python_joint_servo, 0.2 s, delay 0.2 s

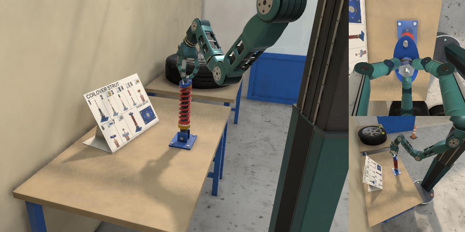R joints 69 35 93 12 -89 166, 291 -476 1044, 1 0 -100, -64 77 -1, 26, tips 0 -22 152, 16 9 152, -20 12 152. Torso joints 766. Base. Camera 408 874 1450, -4 -91 -41, -100 4 2
arm.servo_j([1.200, 0.608, 1.626, 0.212, -1.556, 2.890])
arm.gripper.move(0.026)
arm.move_thumb(0.000, -0.022, 0.152)
arm.move_index(0.016, 0.009, 0.152)
arm.move_middle(-0.020, 0.012, 0.152)
torso.move(0.766)
base.move(0.000, 0.000, 0.000)

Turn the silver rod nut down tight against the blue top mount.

arm.servo_j([1.192, 0.608, 1.626, 0.188, -1.554, 2.915])
arm.gripper.move(0.028)
arm.move_thumb(0.000, -0.024, 0.152)
arm.move_index(0.017, 0.010, 0.151)
arm.move_middle(-0.019, 0.011, 0.151)
